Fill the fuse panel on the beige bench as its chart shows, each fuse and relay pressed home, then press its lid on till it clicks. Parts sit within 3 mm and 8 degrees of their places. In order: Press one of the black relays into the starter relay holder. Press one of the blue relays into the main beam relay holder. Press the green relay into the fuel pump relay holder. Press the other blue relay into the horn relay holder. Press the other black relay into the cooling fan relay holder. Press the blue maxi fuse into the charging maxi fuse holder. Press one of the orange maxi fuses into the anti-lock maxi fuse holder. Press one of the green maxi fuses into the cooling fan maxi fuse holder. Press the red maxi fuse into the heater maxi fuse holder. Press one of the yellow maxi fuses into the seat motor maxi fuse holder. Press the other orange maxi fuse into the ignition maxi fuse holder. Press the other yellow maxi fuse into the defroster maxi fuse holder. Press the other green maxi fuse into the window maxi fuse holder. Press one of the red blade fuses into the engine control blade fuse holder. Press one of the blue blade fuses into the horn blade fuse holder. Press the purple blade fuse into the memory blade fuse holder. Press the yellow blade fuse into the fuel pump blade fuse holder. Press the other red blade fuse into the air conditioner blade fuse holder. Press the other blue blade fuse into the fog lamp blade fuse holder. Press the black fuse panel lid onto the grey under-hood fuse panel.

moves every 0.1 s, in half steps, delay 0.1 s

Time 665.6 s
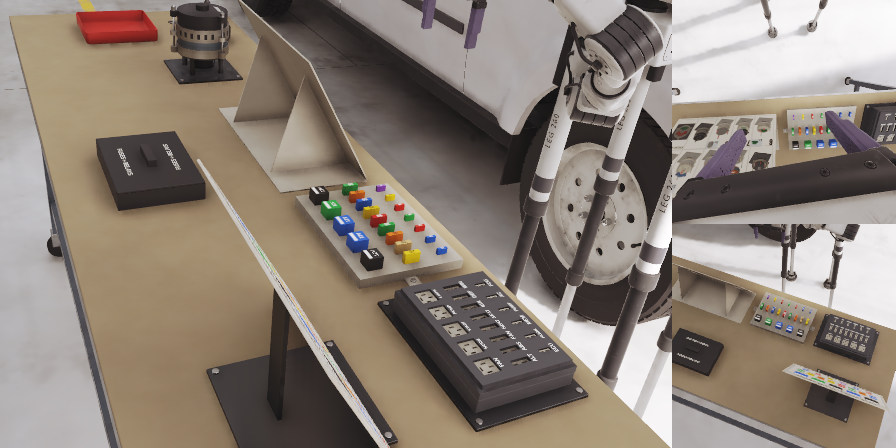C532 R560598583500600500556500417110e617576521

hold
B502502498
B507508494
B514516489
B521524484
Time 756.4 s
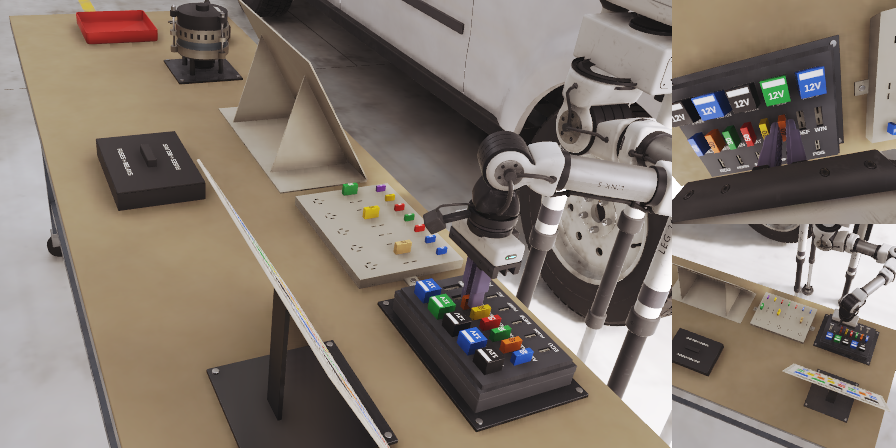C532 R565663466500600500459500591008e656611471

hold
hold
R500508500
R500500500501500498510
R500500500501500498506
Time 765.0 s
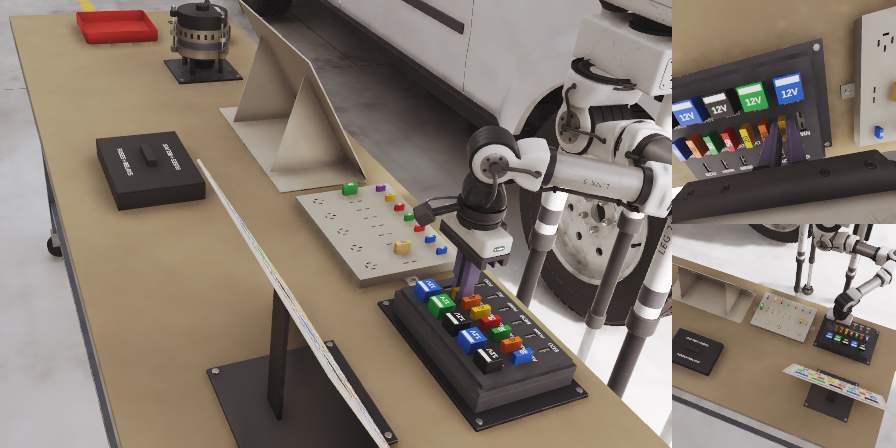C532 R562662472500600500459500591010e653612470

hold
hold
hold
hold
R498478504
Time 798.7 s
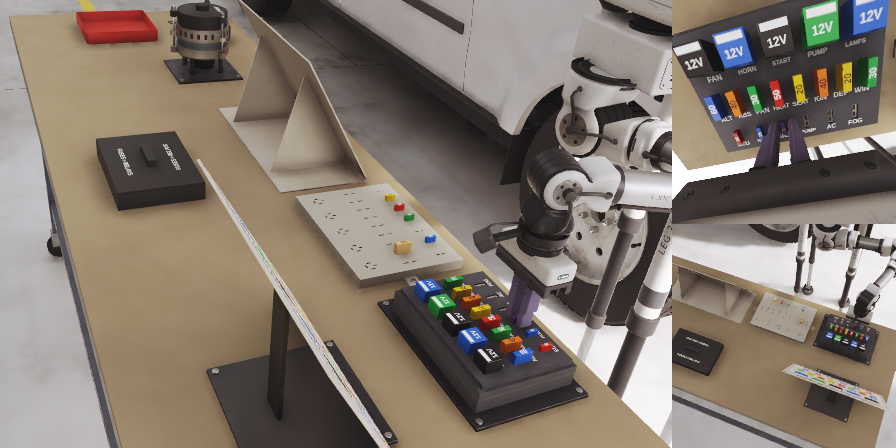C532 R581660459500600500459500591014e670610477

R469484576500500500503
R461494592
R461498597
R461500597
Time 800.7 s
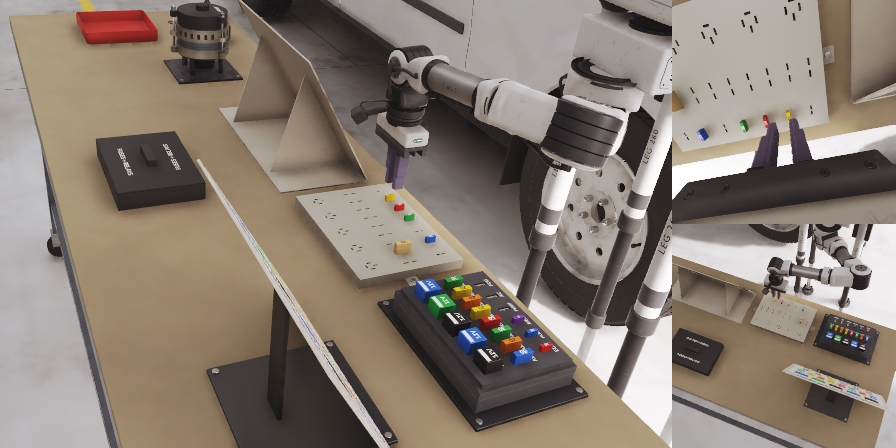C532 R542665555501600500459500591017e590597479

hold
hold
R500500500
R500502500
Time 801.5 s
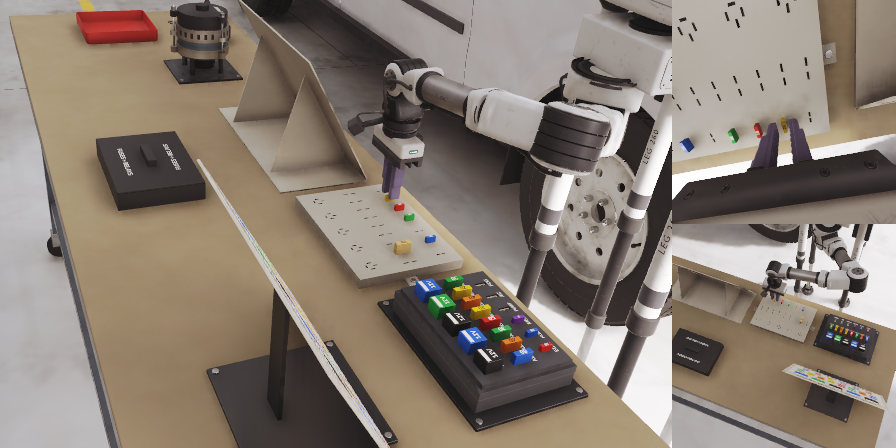C532 R541669555500600500460500591017e590599479

R500508500
hold
hold
R500500500500500500484
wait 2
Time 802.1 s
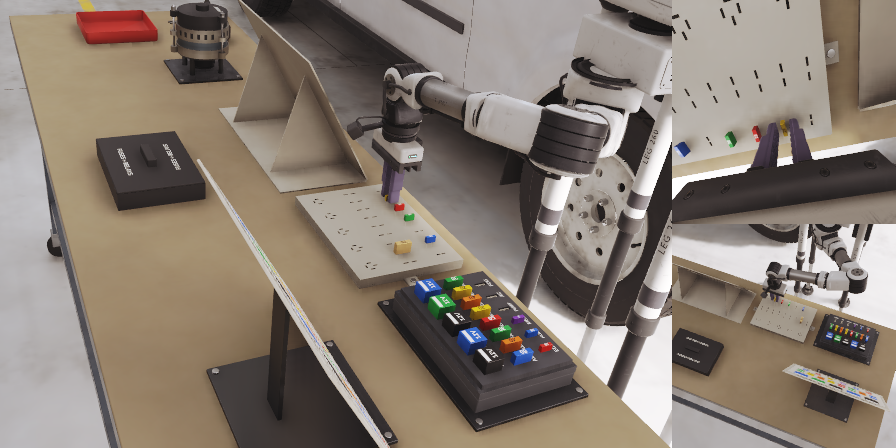C532 R541670555500600500460500591017e590599479

hold
hold
hold
hold
hold
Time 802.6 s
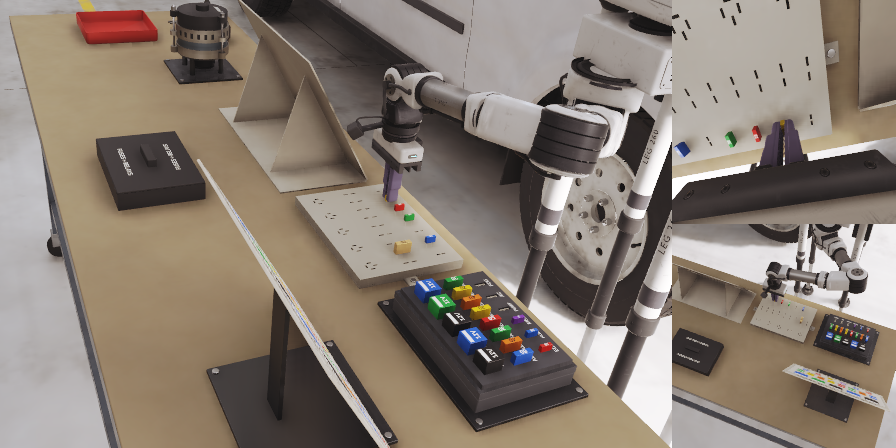C532 R541670555500600500460500591005e590599479

R500478500
R502454496
R508438480
R517436459
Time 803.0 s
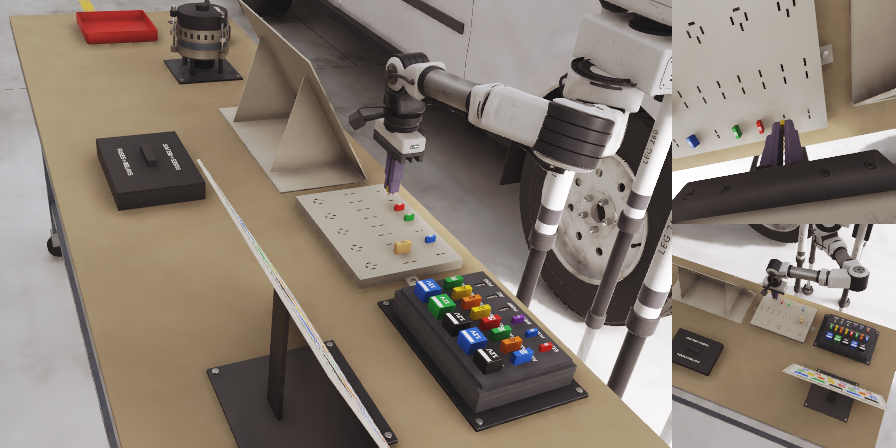C532 R543660552500600500460500591005e593596478

R525452434
R536474415e596514463
R540490406
R539498405
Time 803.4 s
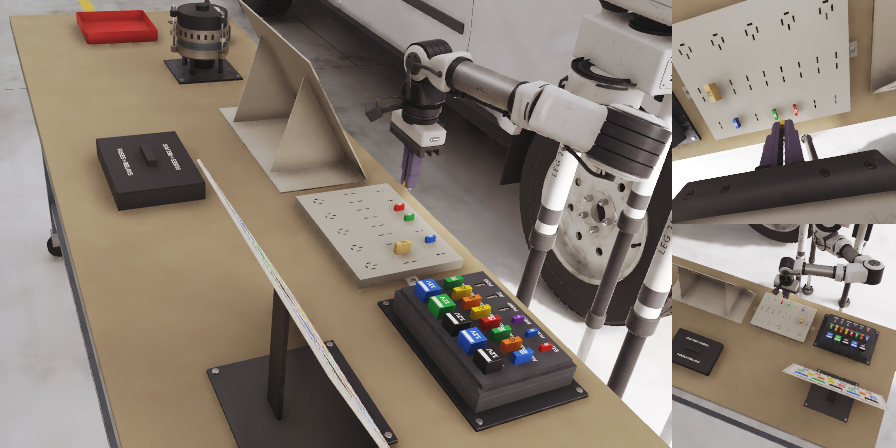C532 R550655534500600500460500591005e613597471

R539502405
R539500405
R539500405
R539500405
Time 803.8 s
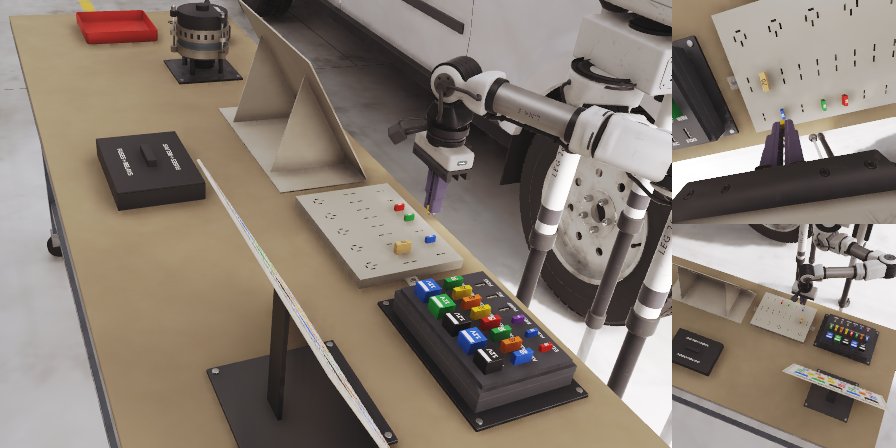C532 R558655516500600500460500591005e636602469

R538500407
R540500406
R540502406
R539500405500498500500e563526513
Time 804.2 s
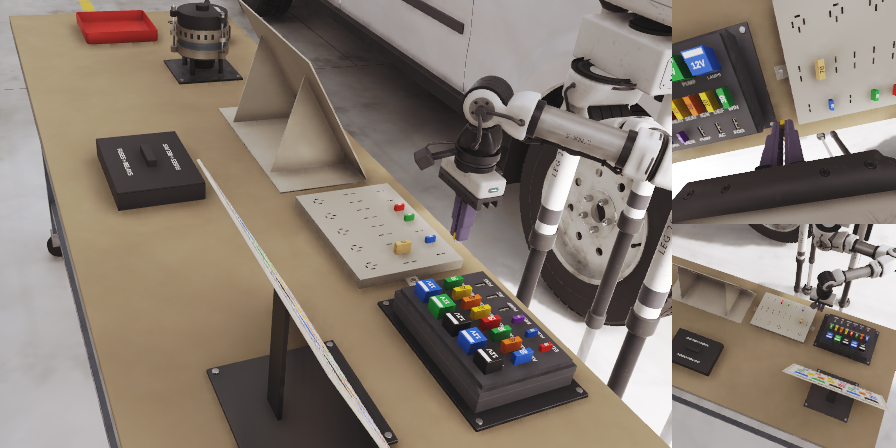C532 R566655495500600500460500591005e653607471

R538500407
R538502407
R538506409e545482521
R534510418e537476520
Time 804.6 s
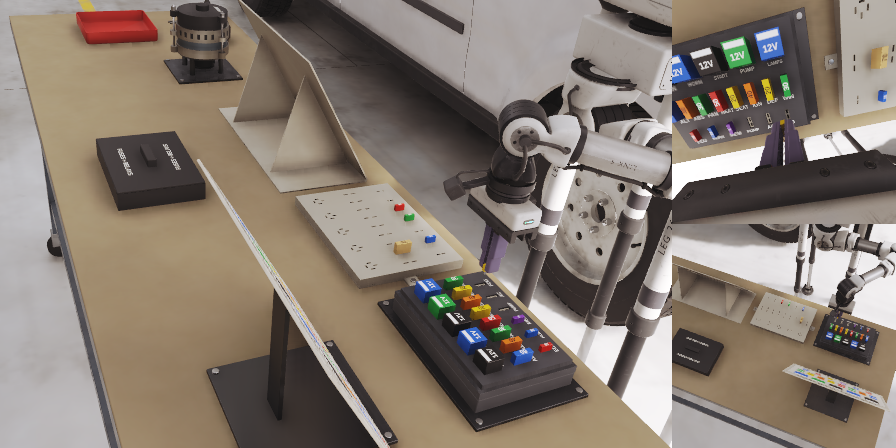C532 R574655474500600501459499591005e665609474

R523520442
R511528470
R504520488
hold
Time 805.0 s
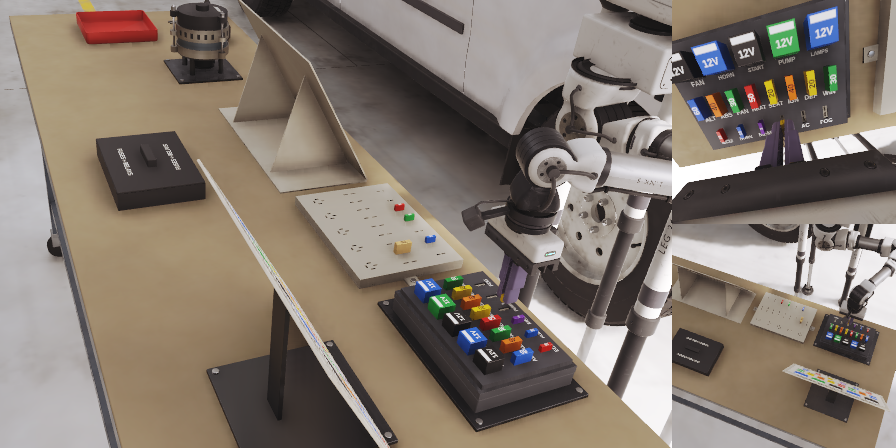C532 R578660466500600500459500591005e668610476

hold
hold
R499504502
R499508502
R500510500
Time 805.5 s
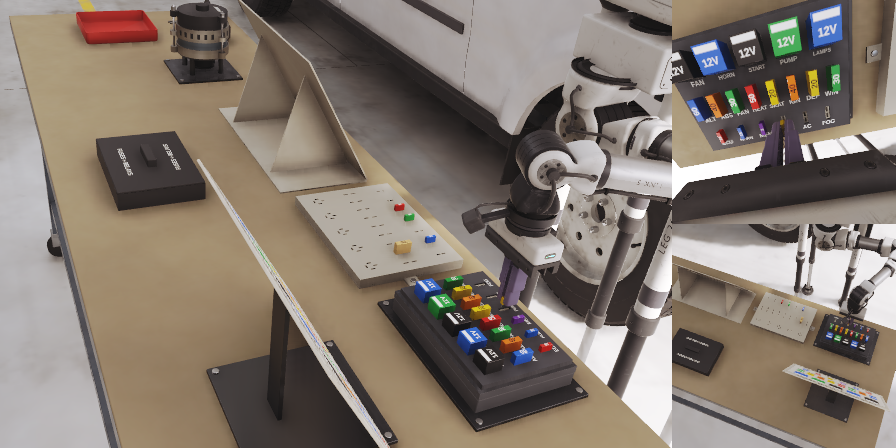C532 R578660466500600500459500591005e668611476

R500512500
R500512500
R500514500
R500516500
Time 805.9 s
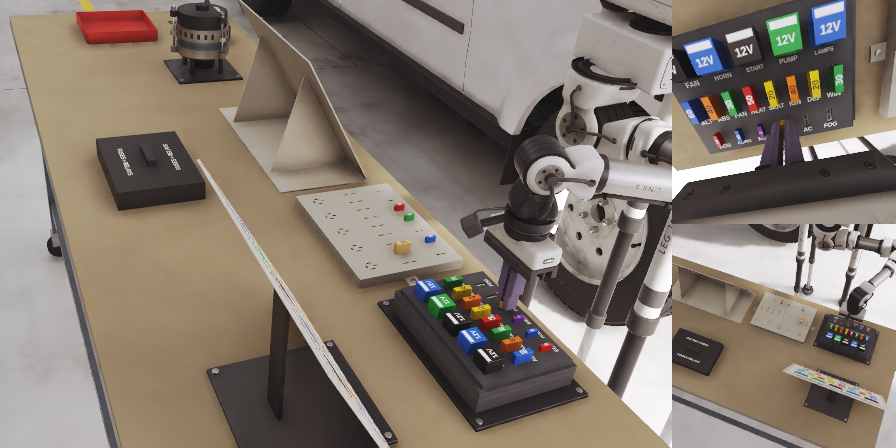C532 R578662466500600500459500591005e668611476

R500520500
hold
hold
R500506500
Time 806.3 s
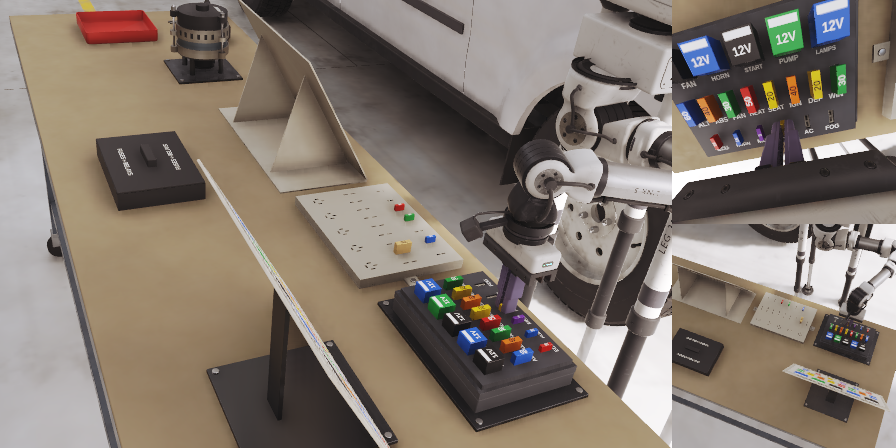C532 R578663466500600500459500591005e668612476

R500502500500500500510
R500500500500500500509
hold
hold
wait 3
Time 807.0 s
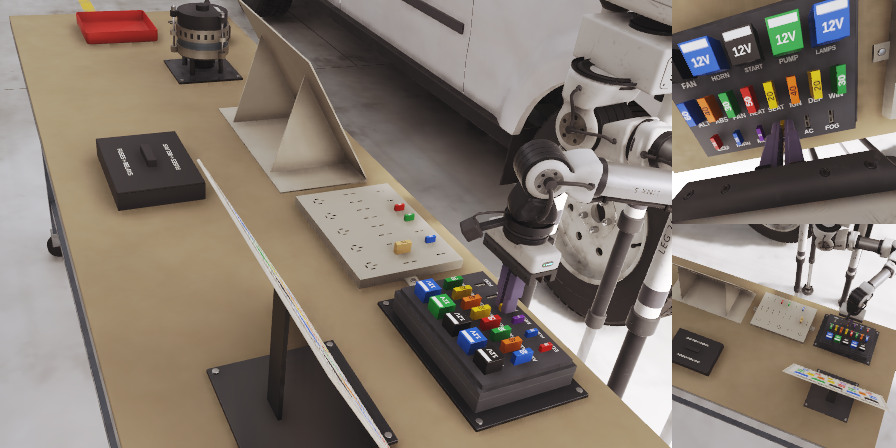C532 R578663466500600500459500591008e668612476

hold
hold
hold
R499480502
R496460507
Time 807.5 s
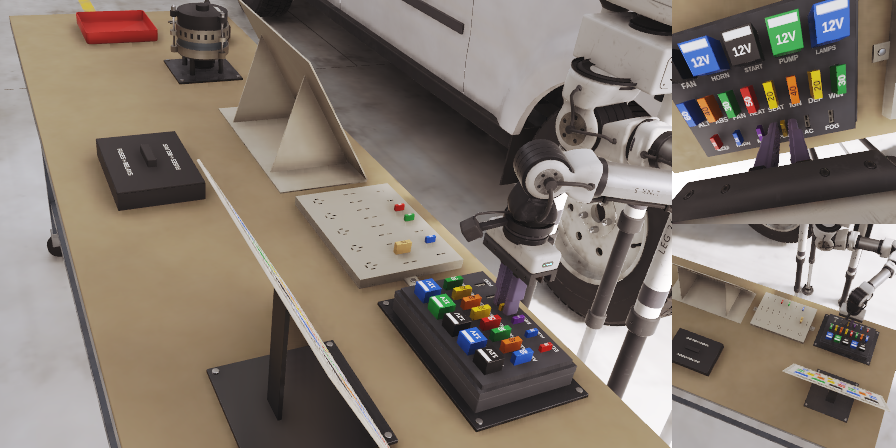C532 R578661466500600500459500591014e668611476

R483464536
R471480568500500500503
R463492587
R463498591
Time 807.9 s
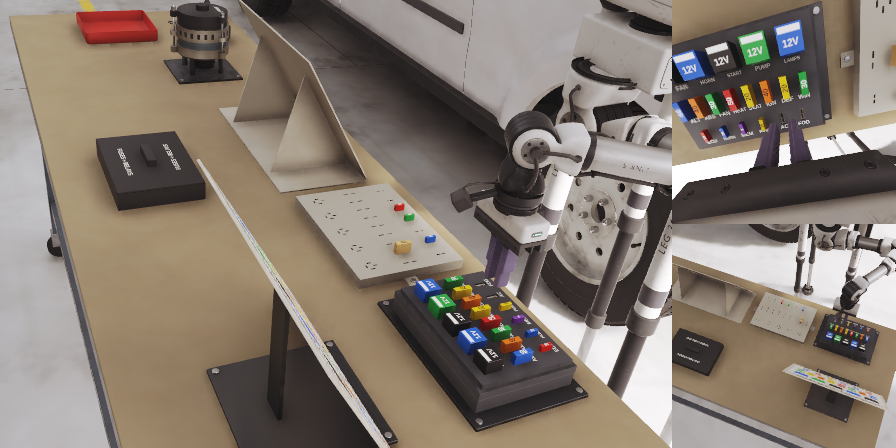C532 R572656479500600500459500591014e663606474

R462500593
R462500593
R462500593
R462500593
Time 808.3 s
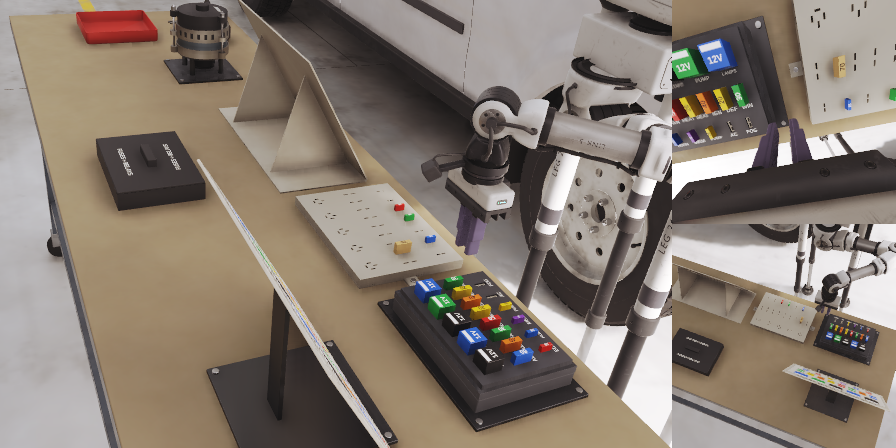C532 R563656502500600500459500591017e651602471

R462500593
R462500593e412484495
R462500593
R462500593
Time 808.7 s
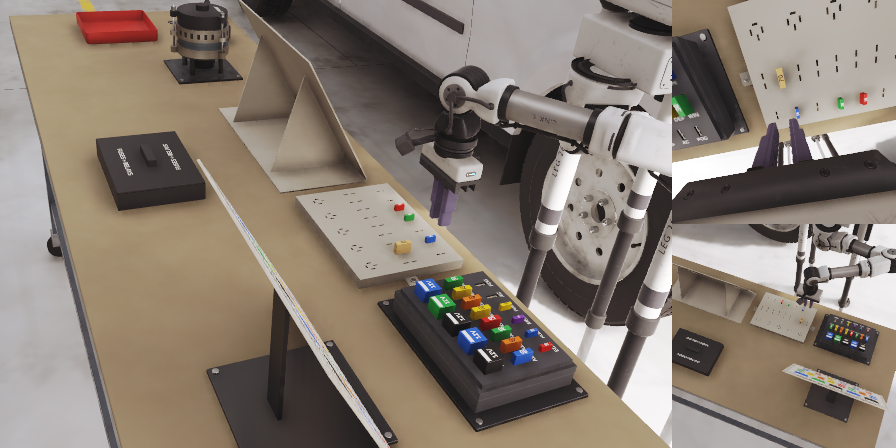C532 R556656520500600500459500591017e632597470

R462504593
R462510593
R464520585
R469532572
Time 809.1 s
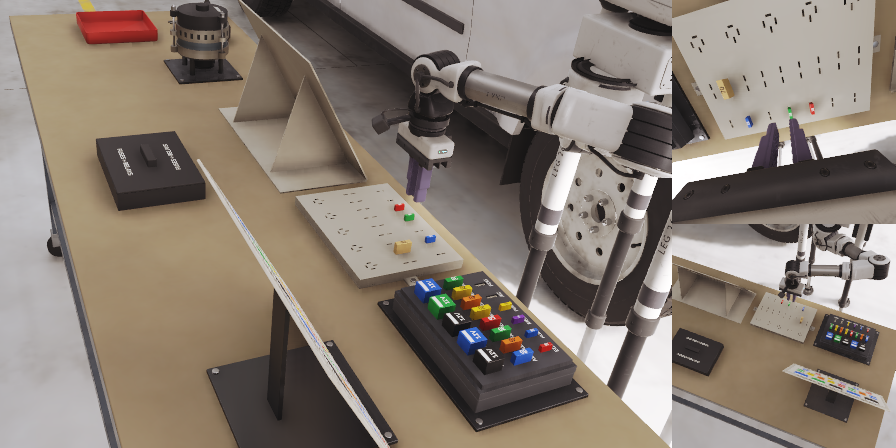C532 R547660542500600500459500591017e610593474

R479538548
R491538522
R498524508
hold
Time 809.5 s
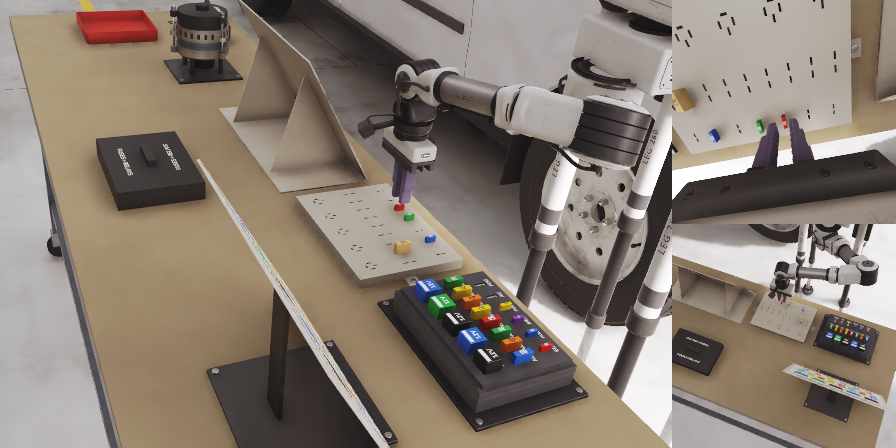C532 R545666547500600500459500591017e601594476

hold
hold
R500510500
R500520500
R500520500
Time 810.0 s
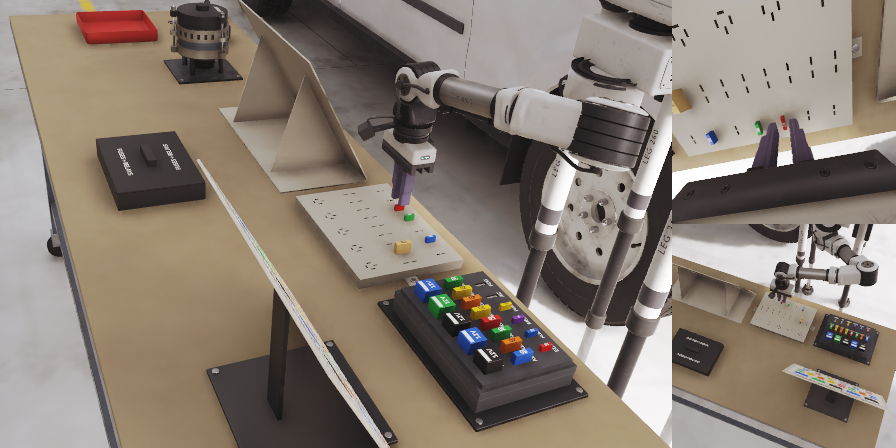C532 R545668547500600500459500591017e601595475

R501514498
R500508500
R500502500
R500500500
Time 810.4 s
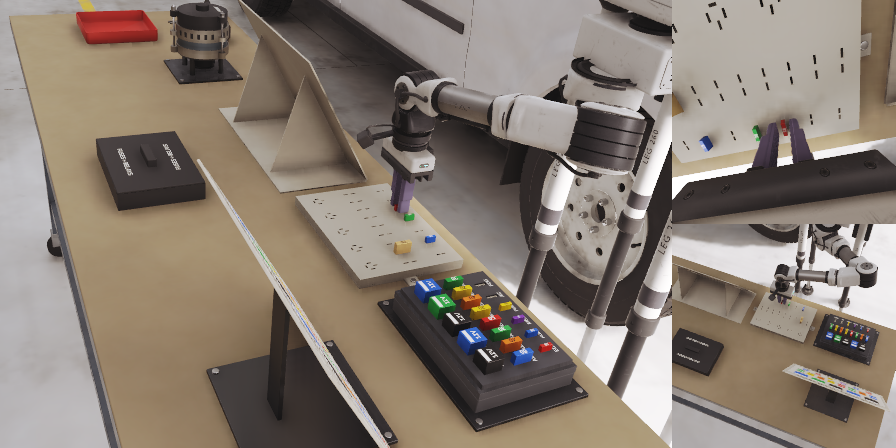C532 R545670547500600500459500591017e600596475

R500500500500500500484
hold
hold
hold
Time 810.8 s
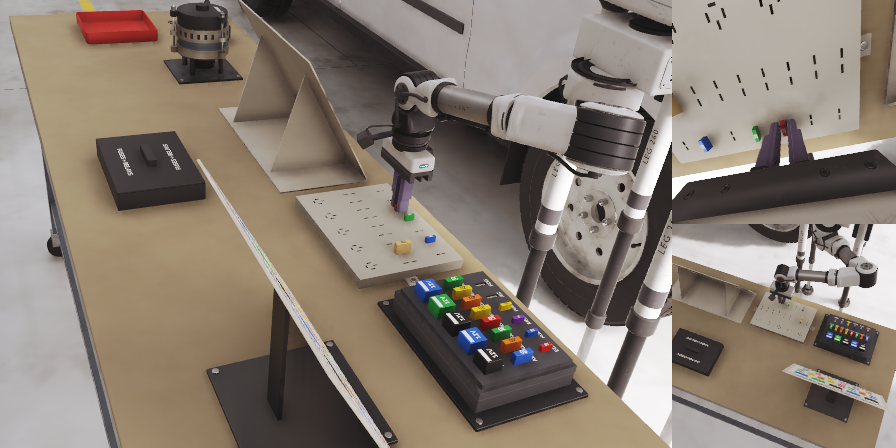C532 R545670547500600500459500591005e600596475

hold
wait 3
R500476500e504496500
R502452496e513488500
R510438476
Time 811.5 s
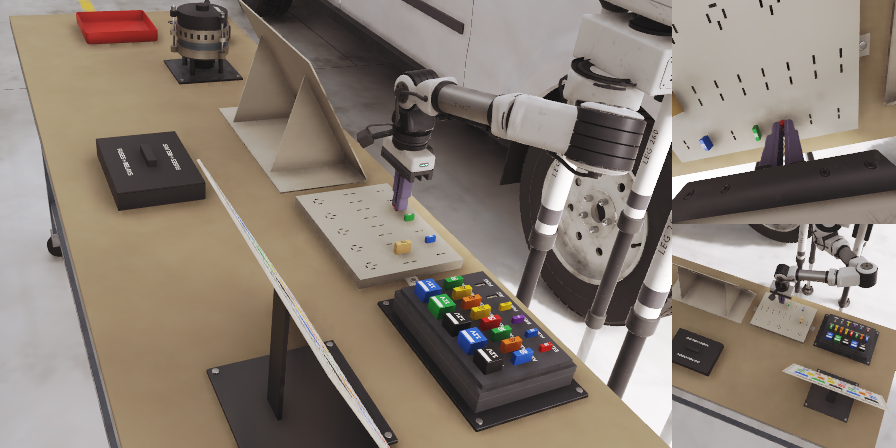C532 R545665546500600500459500591005e602595475

R519434451
R529452427
R536476410
R540492401
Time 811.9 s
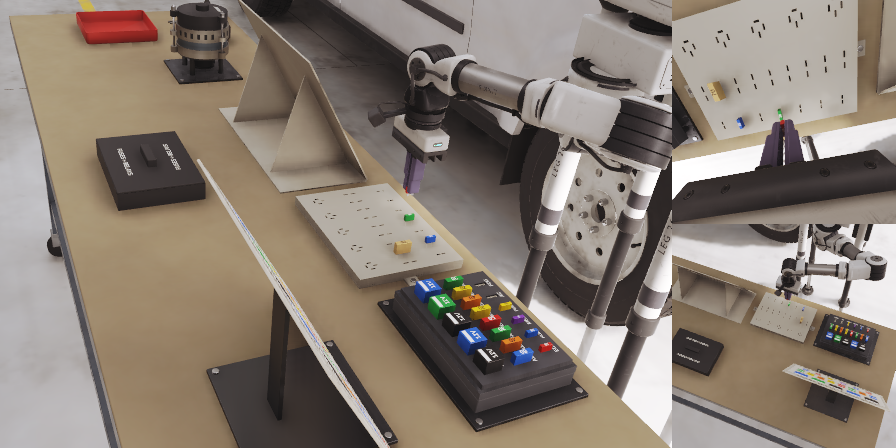C532 R550655534499600500459499591005e620594471

R541498400
R541500400
R539500401
R539500401e581530504
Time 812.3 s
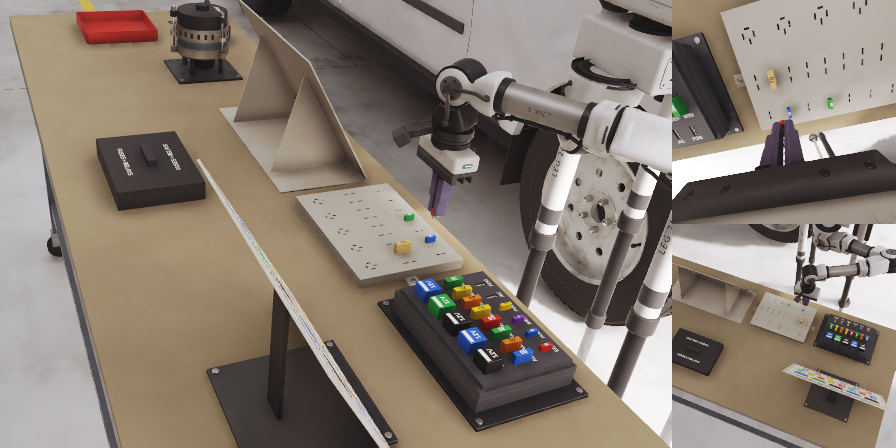C532 R559654512500600501459499591005e642599470

R540502401
R541502400
R539500401
R537504404
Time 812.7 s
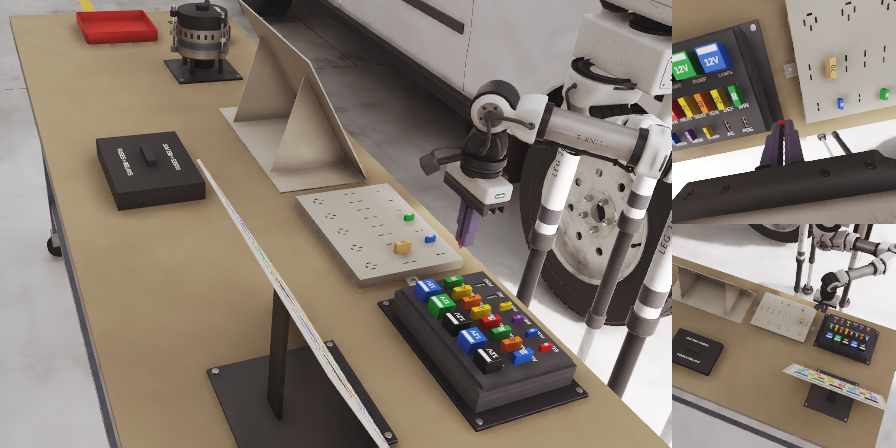C532 R568655491500600501459499591005e658605473

R535510412
R526522437
R513528466
R505520487
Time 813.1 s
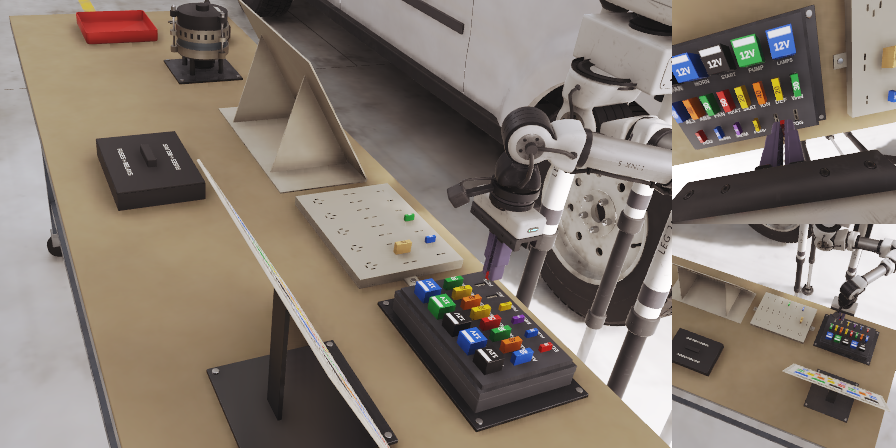C532 R574659474500600500459500591005e665609475

hold
hold
hold
R500504500
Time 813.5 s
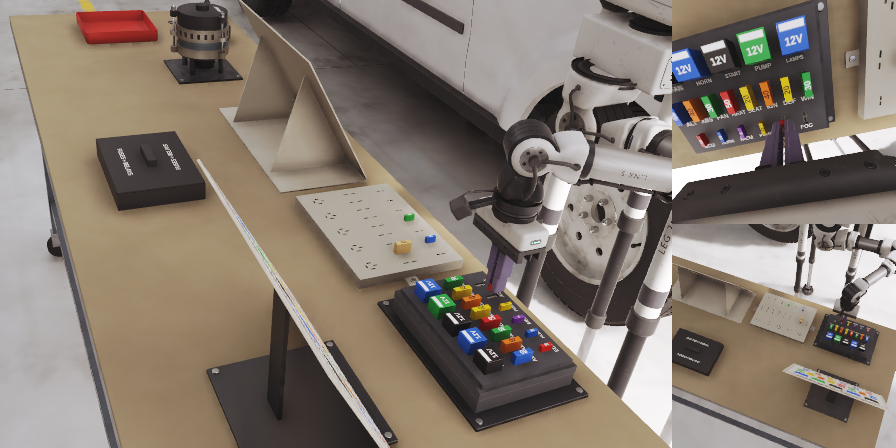C532 R574660473500600500459500591005e665610475

R500508500
R500512500
R499514502
R499512502
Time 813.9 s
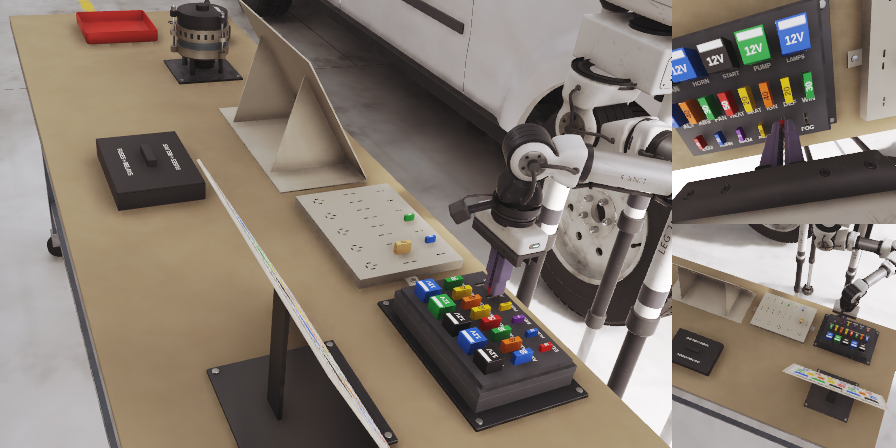C532 R574662473500600500459500591005e665611474

R500514500
R500516500
R500518500
R500516500
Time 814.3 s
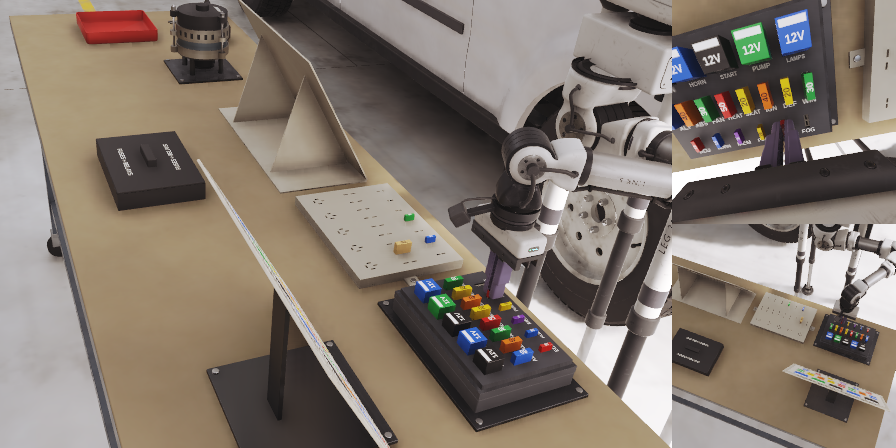C532 R574663473500600500459500591005e666611474

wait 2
R500506500
R500502500501500498510
R500500500501500498509
hold
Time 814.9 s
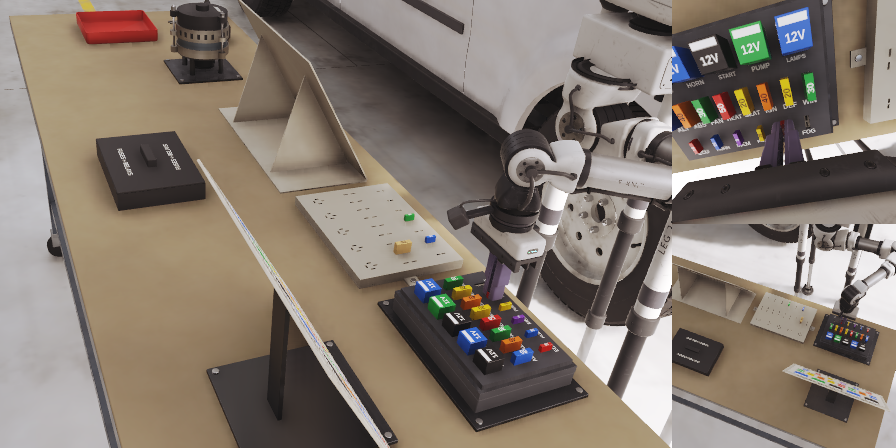C532 R574663473500600500459500591005e665611474

hold
hold
hold
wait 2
R500482500
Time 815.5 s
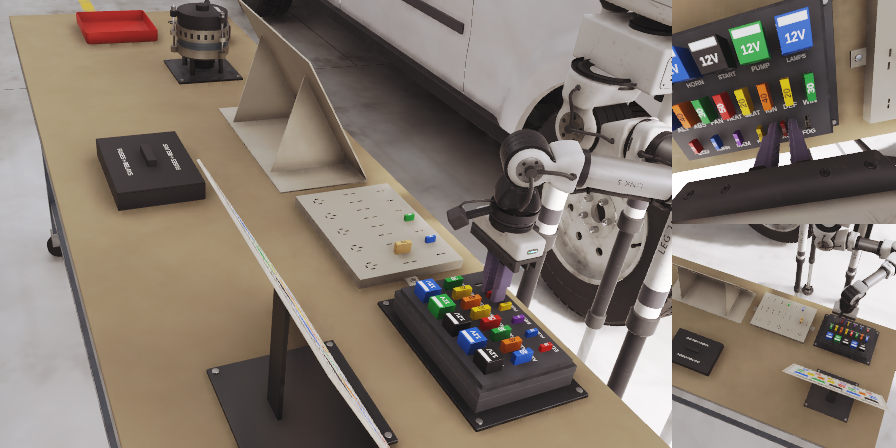C532 R574663473501600500459500591014e665611474

R497464505
R487466534
R475478564500500500503
R469490581
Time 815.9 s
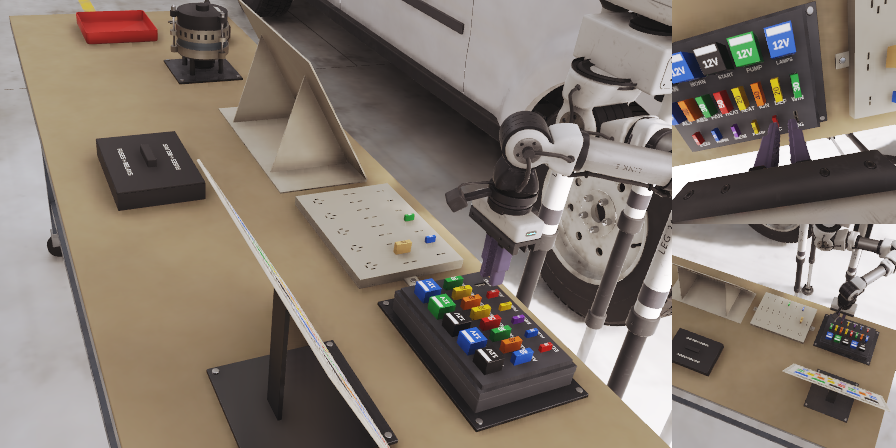C532 R572657480500600500459500591014e662607474

R467496589e456490486
R468500592
R466502591
R467504589
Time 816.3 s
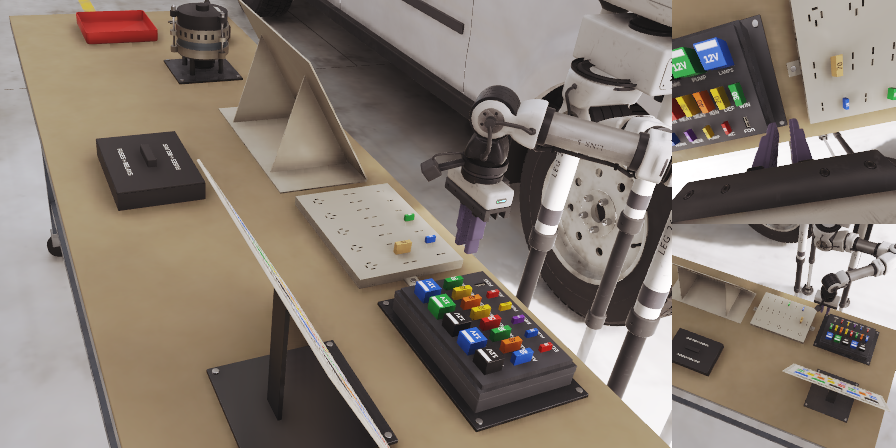C532 R563657503500600500459500591017e650604471

R467510589
R471522582
R474532570
R483538545
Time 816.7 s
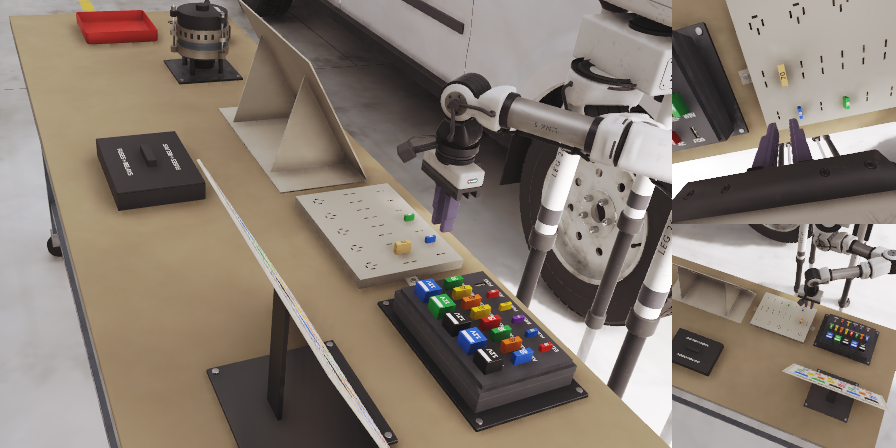C532 R558662519501600500459500591017e635601469

R492536520
R498522508
hold
R500500500
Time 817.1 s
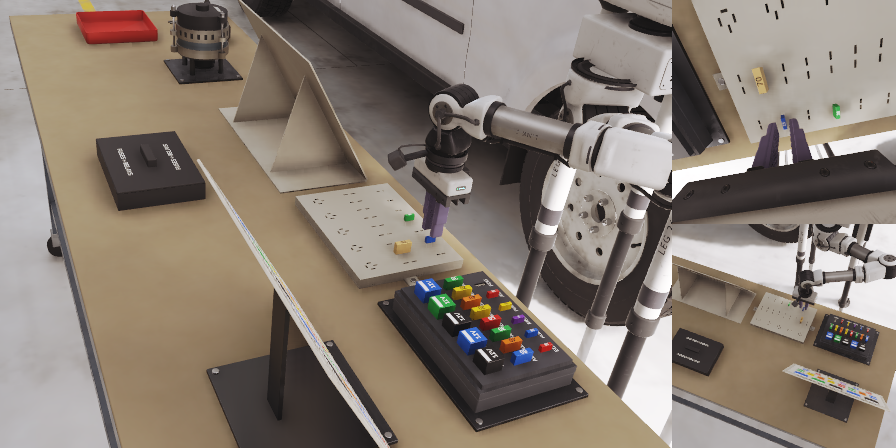C532 R557666521500600500459500591017e631602468

hold
R500502500
R500510500
R498518499
R498520499
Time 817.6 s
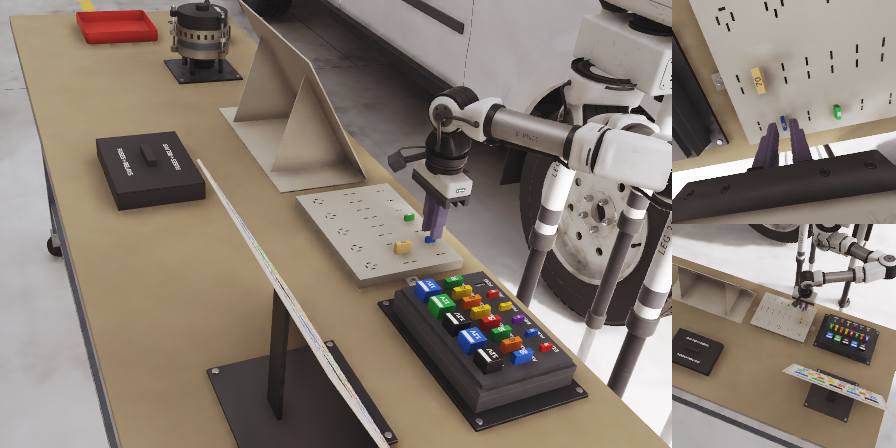C532 R557668521500600500459500591017e631603468

R500516500
hold
R500502500
R500500500500502500484
hold
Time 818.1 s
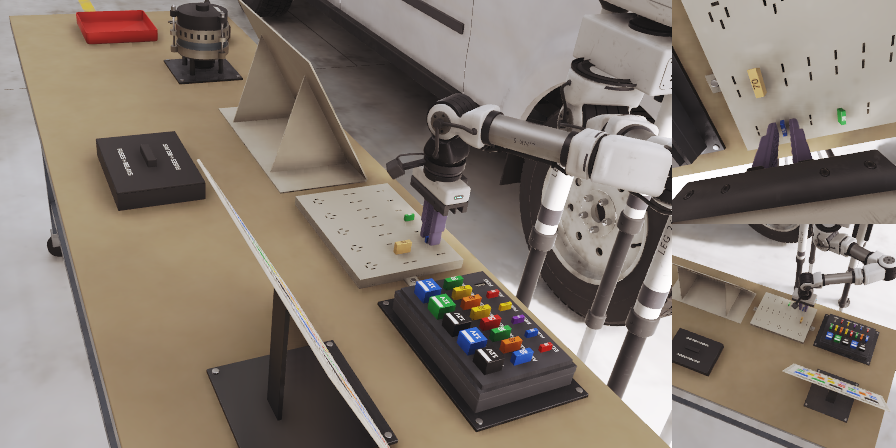C532 R557670521500600500459500591017e631604468

hold
hold
hold
hold
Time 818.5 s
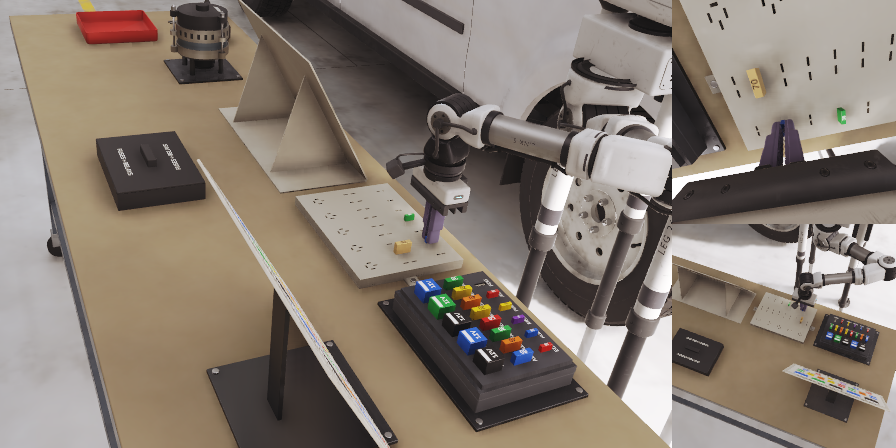C532 R557670521500600500460500592005e631604468

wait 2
R500478500
R500454496
R508438477e527484505
R517434455
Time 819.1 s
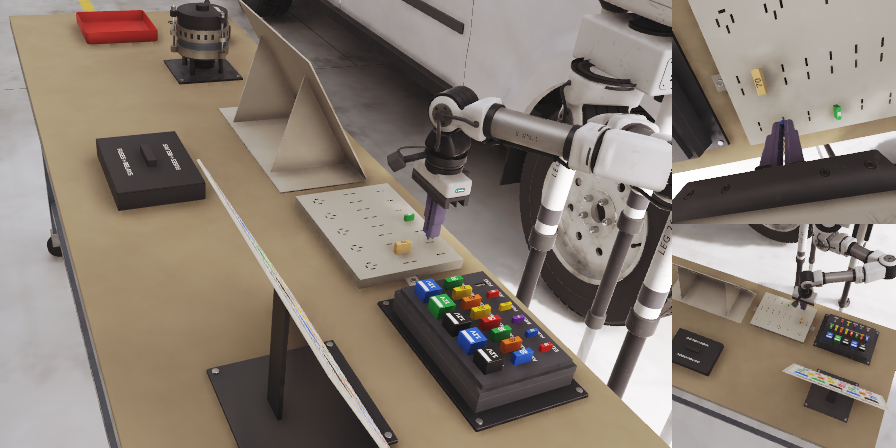C532 R557664520500600500460500592005e634601469

R526452430500498500500
R533474411
R535490403
R536498401
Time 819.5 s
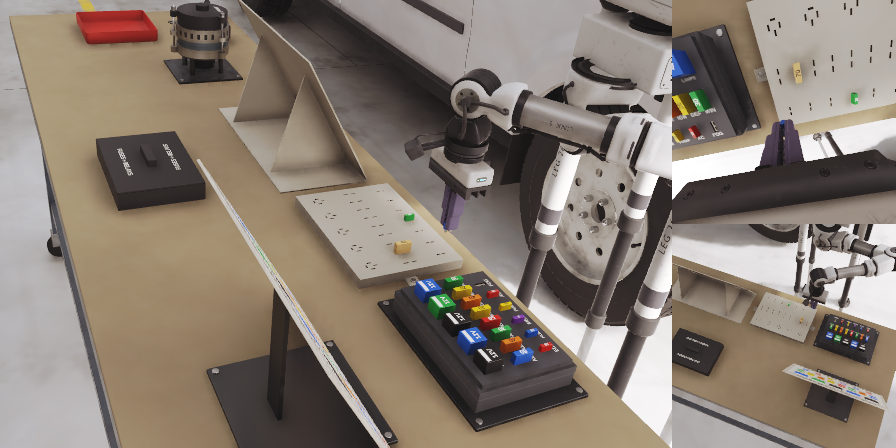C532 R563655503500600500459500591005e650603471

R535506403
R531510410
R522520437
R513528466
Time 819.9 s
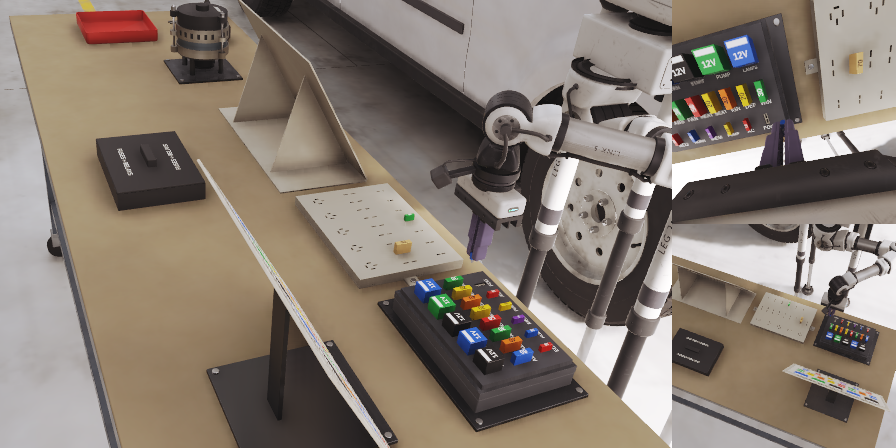C532 R570656483500600501459500591005e661607473

R505522487
hold
hold
hold
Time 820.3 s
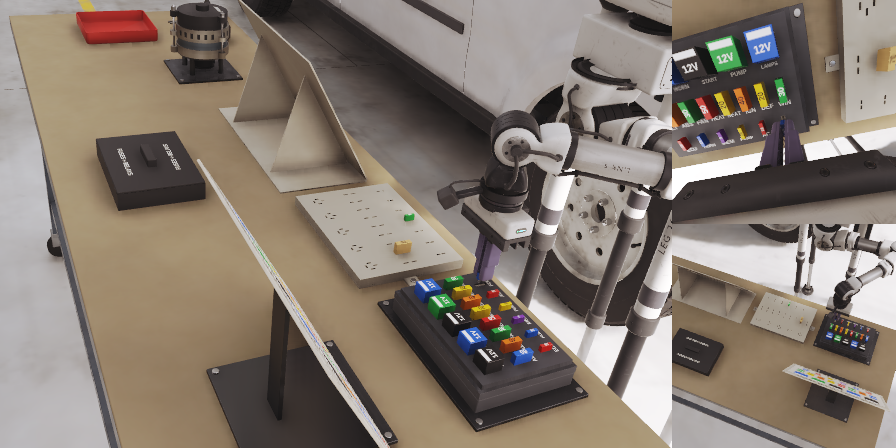C532 R571660481500600500459500591005e662609473

hold
R500504500
R498508499
R498510499
R500512500
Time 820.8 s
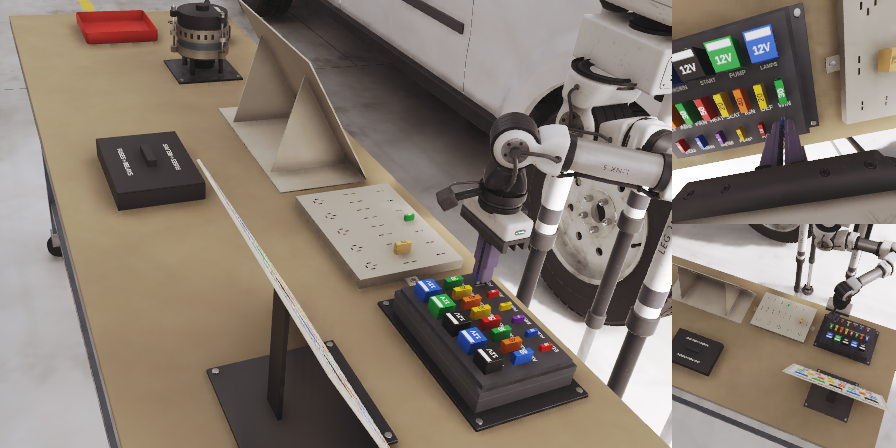C532 R571661481500600500459500591005e661609473

R500514500
R500514500
R500516500
R500518500
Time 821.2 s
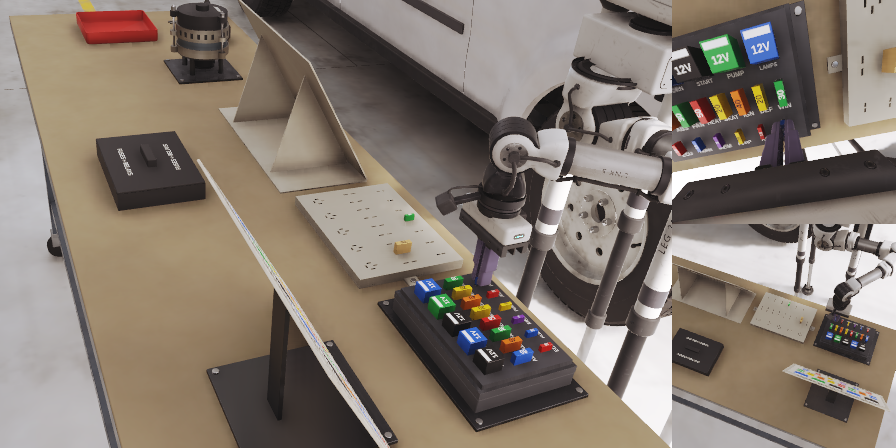C532 R571662481500600500459500591005e661610473

R499516502
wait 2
R500506500
R500502500502500501510
R499500502502500501509
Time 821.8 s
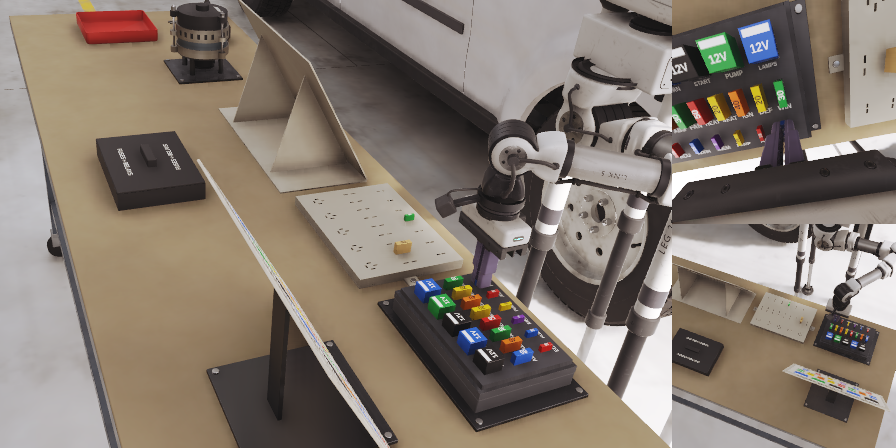C532 R571663481500600500459500591005e662610473

R499500502500500500500
hold
hold
hold
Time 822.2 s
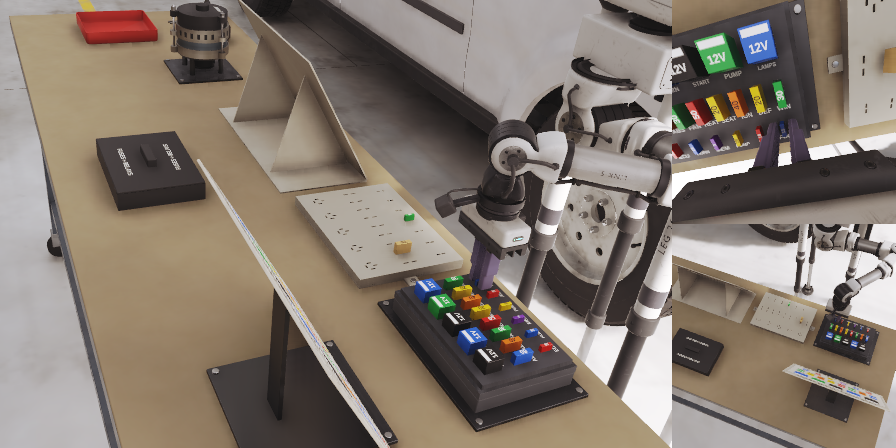C532 R571663481500600500459500591014e661610473

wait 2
R500476500500514500500e498500499
R494452503500528500532
R469446520500532500500
R442452537500530500500
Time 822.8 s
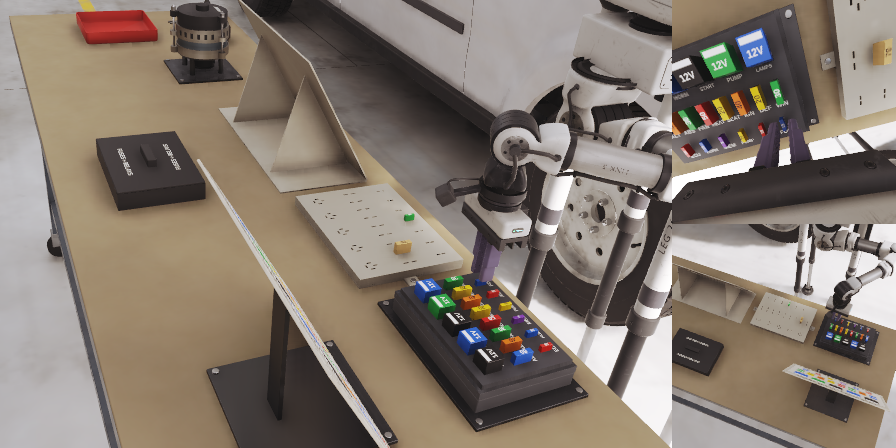C532 R570657482500600500471500596014e658608472

R421470551500532500500
R413488558500532500500
R409498561500532500500
R408502560500530500500
